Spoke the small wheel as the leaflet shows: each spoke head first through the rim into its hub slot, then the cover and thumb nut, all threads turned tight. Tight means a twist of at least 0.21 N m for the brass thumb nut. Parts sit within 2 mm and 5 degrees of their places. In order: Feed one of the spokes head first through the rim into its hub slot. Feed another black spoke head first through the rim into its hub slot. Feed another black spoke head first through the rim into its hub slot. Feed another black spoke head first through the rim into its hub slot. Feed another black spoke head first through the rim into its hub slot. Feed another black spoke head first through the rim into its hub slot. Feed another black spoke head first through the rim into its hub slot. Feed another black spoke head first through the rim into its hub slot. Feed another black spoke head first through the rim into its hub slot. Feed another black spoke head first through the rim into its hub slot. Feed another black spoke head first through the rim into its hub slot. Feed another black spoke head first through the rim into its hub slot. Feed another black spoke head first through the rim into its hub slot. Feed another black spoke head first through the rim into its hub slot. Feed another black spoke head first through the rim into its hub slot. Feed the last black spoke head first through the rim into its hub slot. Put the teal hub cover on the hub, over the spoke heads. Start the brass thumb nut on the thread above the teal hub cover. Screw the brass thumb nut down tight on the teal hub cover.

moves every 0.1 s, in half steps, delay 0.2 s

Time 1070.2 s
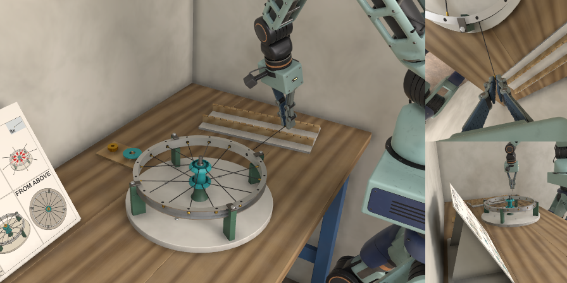C531 R554652533525595518440501580005e553527457

hold
hold
hold
R482498488503500495500
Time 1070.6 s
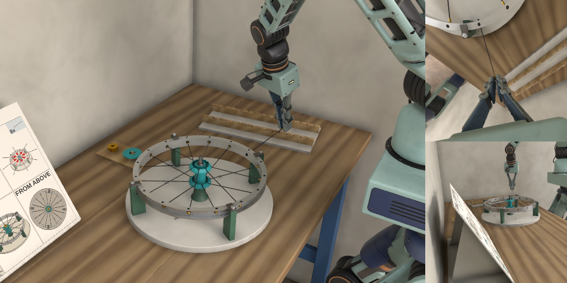C531 R552653532525595518439501580005e553527456

R463500473509500488500
R448504459514500483500
R441510454515500479500
R439518453515500479500
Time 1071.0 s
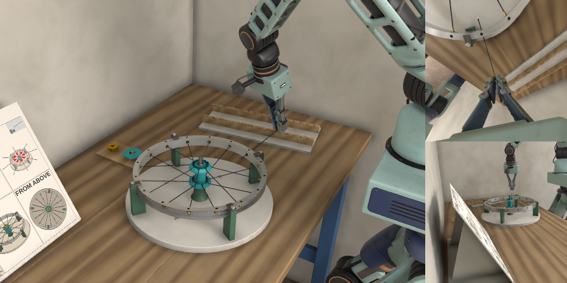C531 R547653528531593522440501580005e550531451

R442524458515500481500
R455524465512500484500
R468520476509500488500
R484512490
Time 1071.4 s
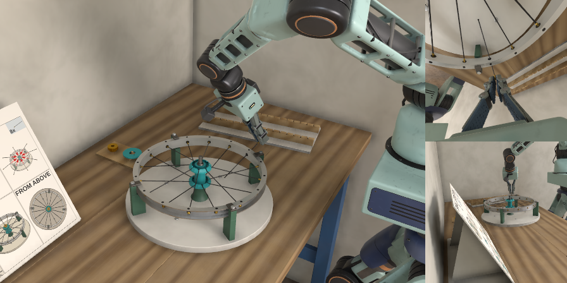C531 R533657518546582534440501580005e540551432

hold
R500500498500500500500
hold
hold
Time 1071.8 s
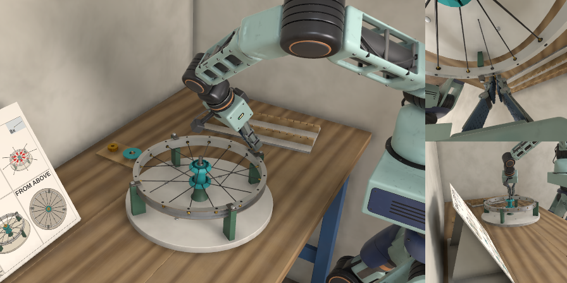C531 R531658516548580535440501580005e539554430

R500500502500500500510
R500500502500500500507
R500500500
hold
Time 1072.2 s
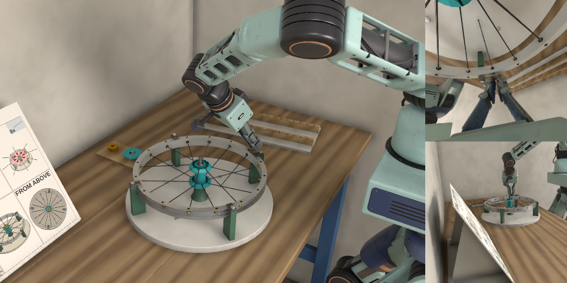C531 R531658516548580536440501580010e539555430

R497498497
R484486488
R468478476
R458496470502500498500
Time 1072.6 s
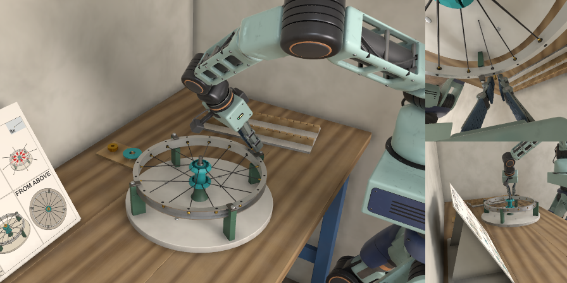C531 R531658516548580536440501580013e539555430

R456520469
R463538473501500496500
R476546480
R493548494500500498500
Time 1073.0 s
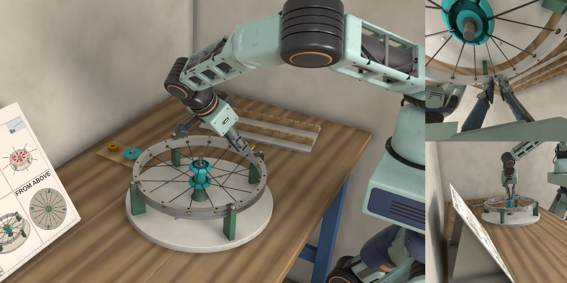C531 R521660509549579537440501580013e538560428

R507544506502500500500
R509526506
hold
hold
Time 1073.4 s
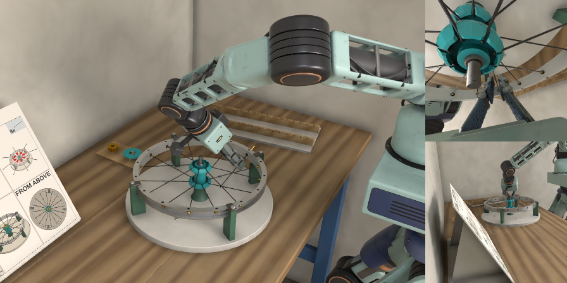C531 R521668508550578538440500580013e535565428

hold
R500500502500500500487
hold
hold
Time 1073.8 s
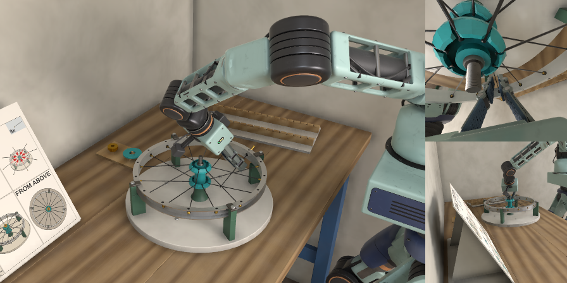C531 R521668508550578537440500580013e535566428

hold
hold
hold
hold
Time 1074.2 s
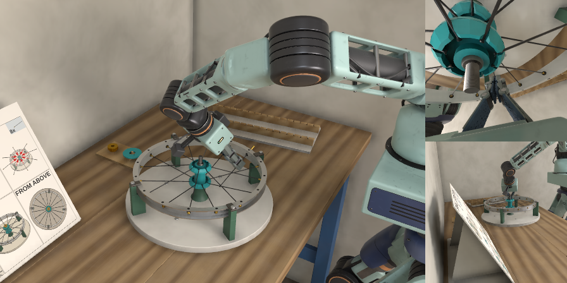C531 R521668509550578537440500580000e535566428

hold
R500498498497500503500
R498496498494500509500
R498494500491500514500
R498492500486500517500
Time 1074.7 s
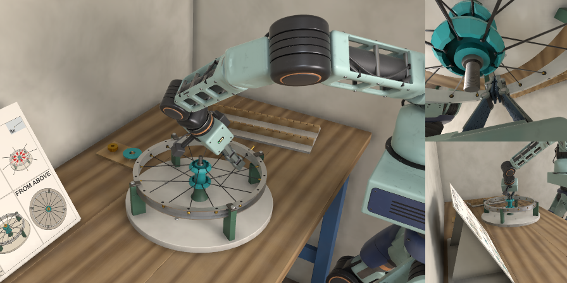C531 R521668508548580536440500580000e536563429

R498492500483500523500
R498490498479500528500e524428540
R500488498477500530500e528424549
R500488500477500530500
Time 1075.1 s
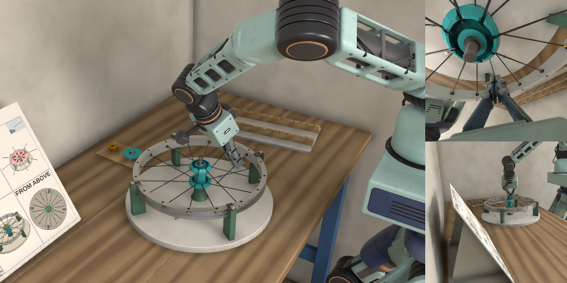C531 R520667508538588528440500580000e538554433

R500488502477500530500
R500488500477500530500
R502488500477502530500
R502488500477502530500
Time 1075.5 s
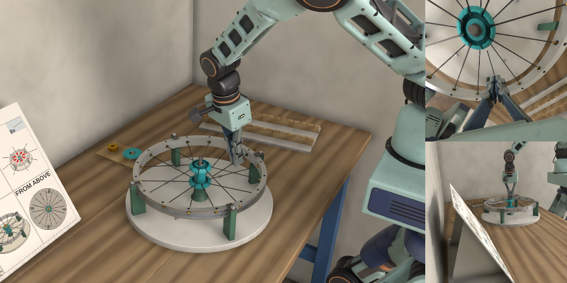C531 R520664508513599510439500579000e547533450

R502488500477500530500
R502490502480500526500
R498490500485500521500
R491490494489500514500
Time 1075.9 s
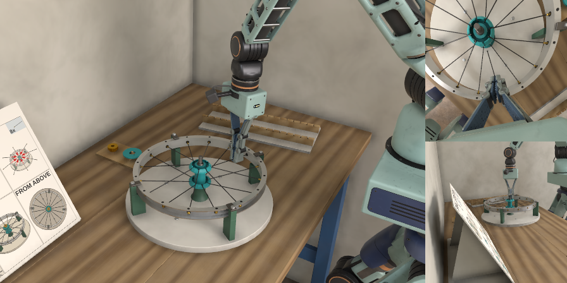C531 R521662508491599492440501580000e556524468

R488492489494500507500
R484496488
R484496488
R486498491501500496500
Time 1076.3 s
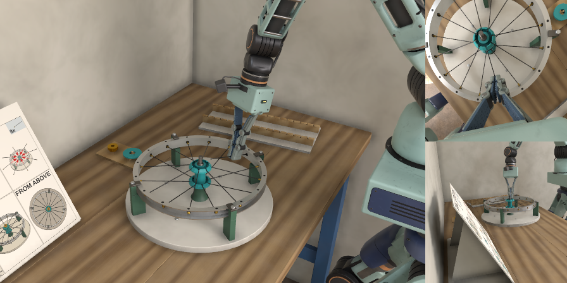C531 R519660507482597486440500580000e559522472

R491502494506500493500
R493504494508500492500
hold
R495500497
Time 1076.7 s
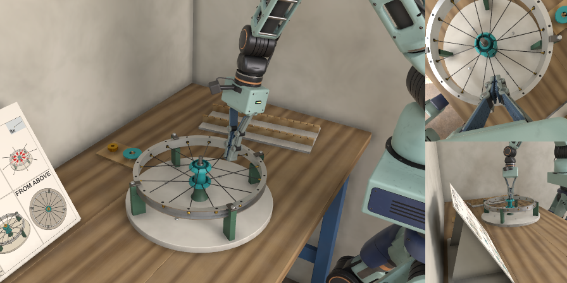C531 R517660505485598488440501580000e558523469

hold
R495500497500500500500
hold
hold
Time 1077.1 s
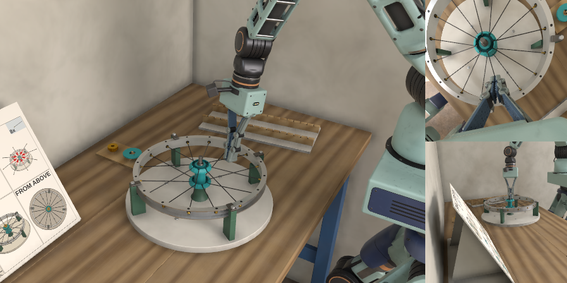C531 R517661505487599490440500580000e557523467

R495500497500500500540
R495500497500500502540
R498500498500500500540
R502500500500500500540
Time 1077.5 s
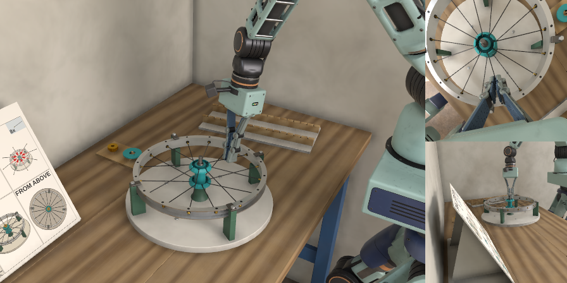C531 R516661505487599490440500580015e557523466

R500500500500500500540
hold
hold
hold
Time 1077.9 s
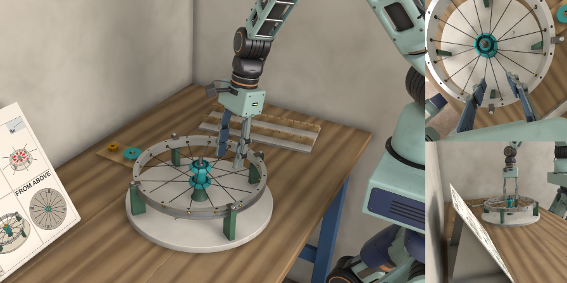C531 R516661505487599490440500580069e557523466

R500498500
R502486502
R503468503
R503442503504500493500
R504424501509500486500
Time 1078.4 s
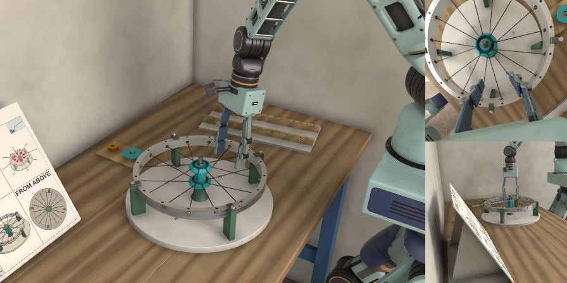C531 R516659505487599490440500580068e557523466

R500432498512500482500
R497450497512500482500
R496476499509500490500
hold
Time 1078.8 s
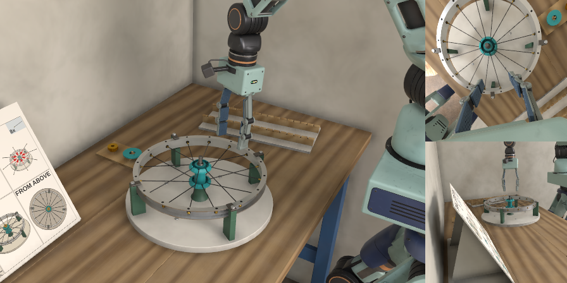C531 R517644505497600497440501580068e564518456

hold
hold
B501501500
B509505500
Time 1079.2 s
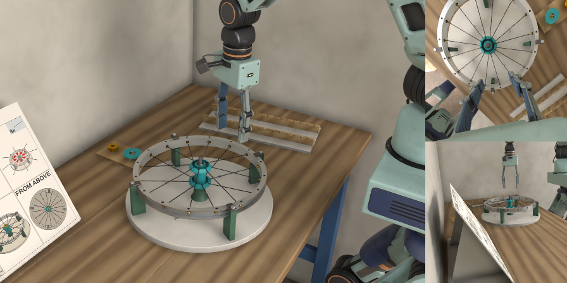C531 R517642505500600500440500580068e564518455

B521512501
R496502501 B534519501
B540523501
B538522501
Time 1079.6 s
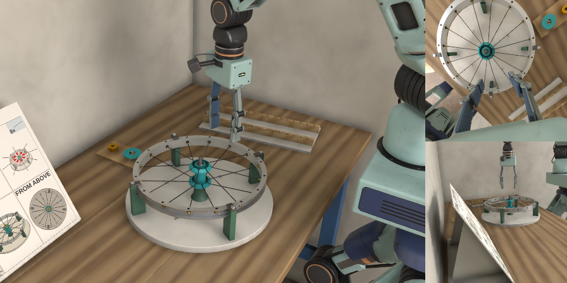C531 R507642505500600500440500580068e555518455

B529517501
B517510501
hold
R502498500500500500500
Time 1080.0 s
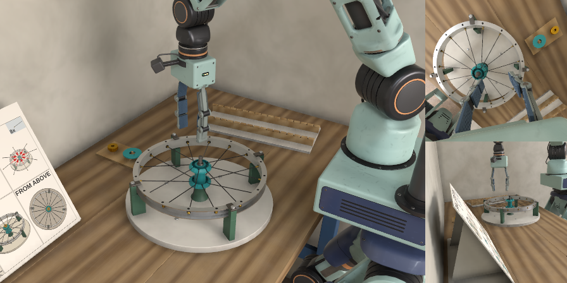C531 R492642505500600500439501580068e541519455

R502498500
hold
hold
R500498500
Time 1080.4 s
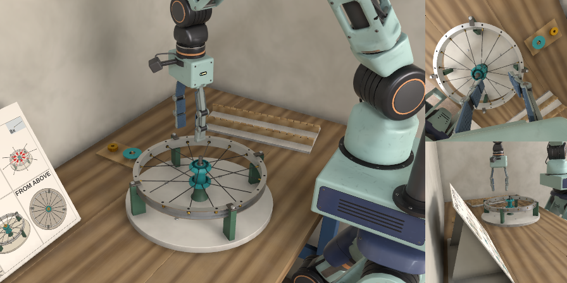C531 R492642505501600500439501580068e539519455

R498484502500496500500
R492472506500486500500
R478476517500462500500
R460492530500438500500
R450510538500422500500
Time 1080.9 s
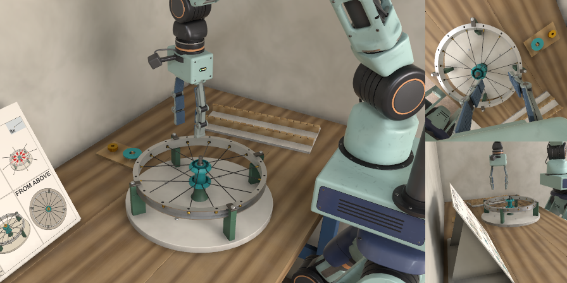C531 R491639505500600500436501577068e541518455

R447522541500414500500
R448526539500412500500
R448528539500412500500
R446532541500412502500
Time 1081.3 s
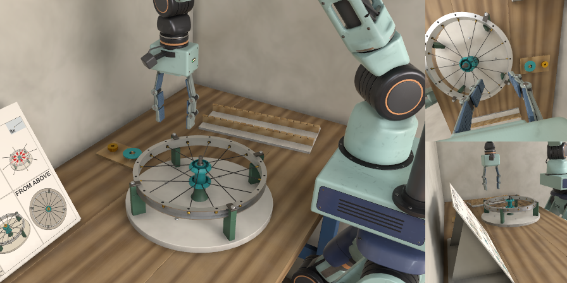C531 R479641514501600500403501523068e531524466

R445536543500412502500
R447536541500414502500e465542547
R448538539502414502500
R448542539502412502500
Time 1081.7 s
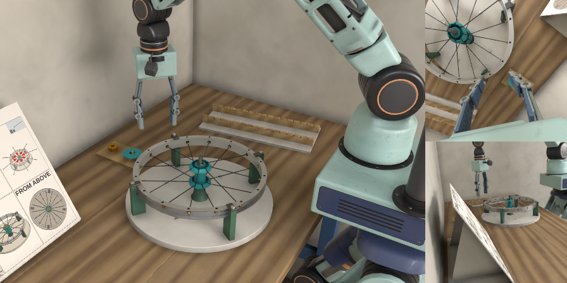C531 R467648523502600499410501456068e523533478

R450544540500414502500
R452554538500420502500
R458560531500432502500
R473554519502456502500
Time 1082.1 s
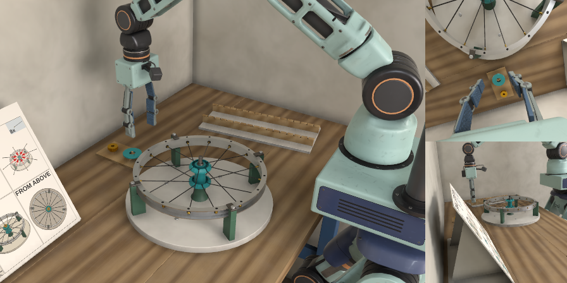C531 R457656531502600500450501414068e517542487

R488540508502482502500
R496520501
hold
R500500500500500502500
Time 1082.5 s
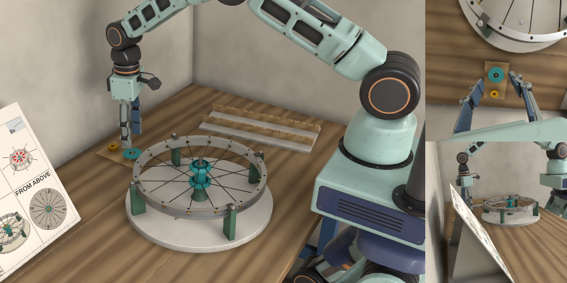C531 R451668536502600500482500402068e513553494

hold
hold
R500518500
R500536502
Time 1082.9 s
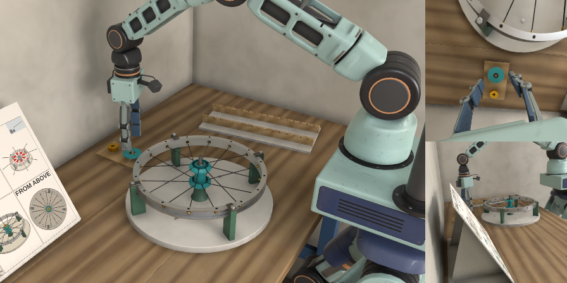C531 R451668536501600500482500402068e513553494

R500544502
R500538500
R500522500502500500500
hold
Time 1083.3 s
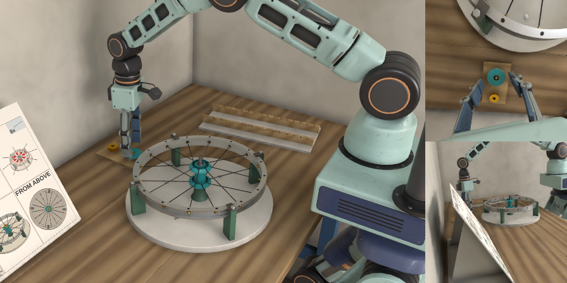C531 R451674536501600500482500402068e511557495

hold
hold
R500500500500500500472
hold
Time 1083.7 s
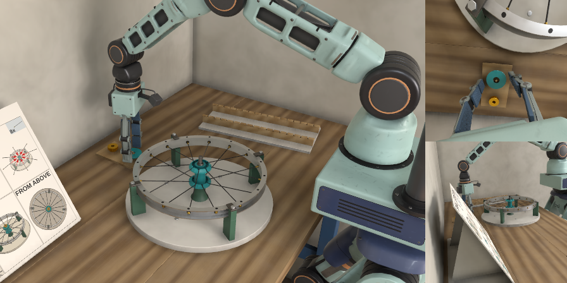C531 R451677536501600501482501402068e511558495

hold
hold
hold
hold
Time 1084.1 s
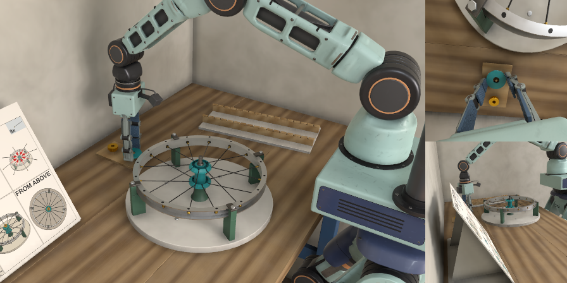C531 R451677536501600501482501402051e511558495

hold
hold
R500492500
R500480500
R503458497500498500500
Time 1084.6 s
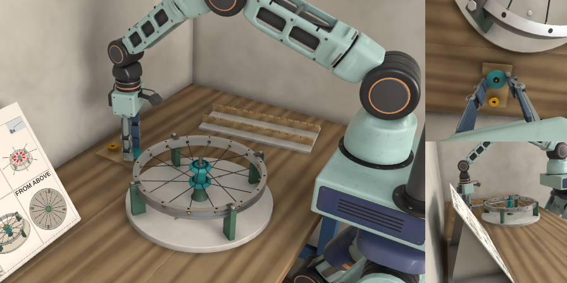C531 R451677536501600500482501402050e511558495

R511438488500494500500
R529416470498486500500
R548404450498478498500e548408462
R564412435498470498500e560406454
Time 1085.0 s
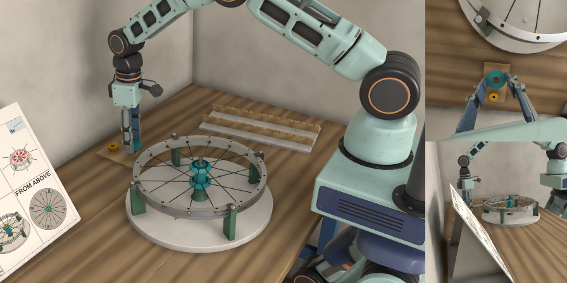C531 R453666534500600501486501401050e516546492

R574428427498466498500e567412456
R582444420498464498500
R592458412498462498500
R597472409499460496500
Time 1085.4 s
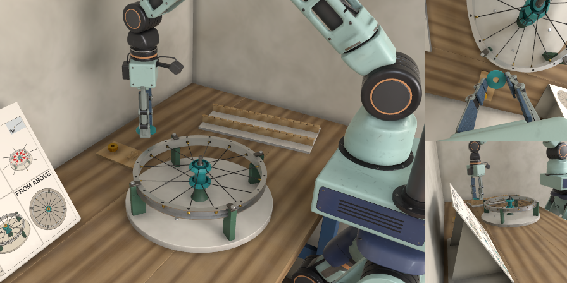C531 R467648520500600500509500400050e532526482

R596480411499462496500
R593494417498464498500
R582508426500468498500
R554522453500478498500
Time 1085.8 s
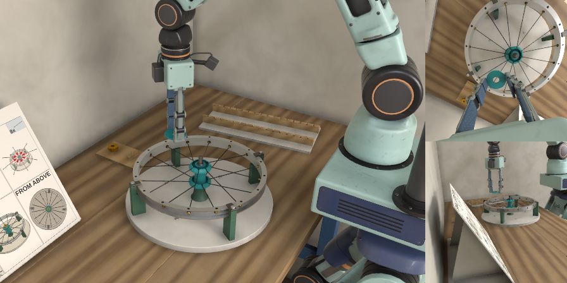C531 R488643500500600500537500407050e550513474

R526530477498488498500
R508522494
hold
hold
